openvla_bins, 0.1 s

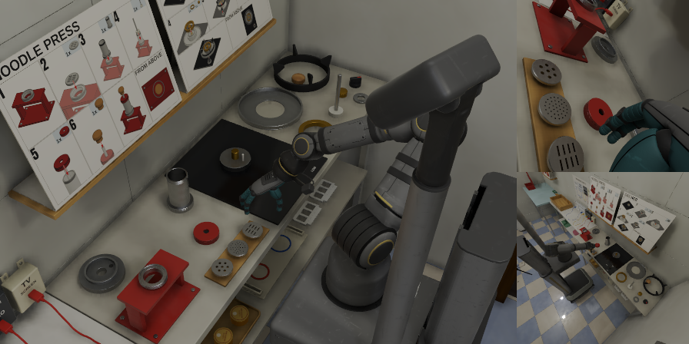R 11 91 1501, -1 73 68, -100 5 -7, 68, tips 13 -1 104, 18 79 105, 4 80 105. Base. Camera 1186, 0 -73 -69

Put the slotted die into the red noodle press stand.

123 136 134 128 123 123 214 128 128 128 128 128 128 128 128 128 128 128 128
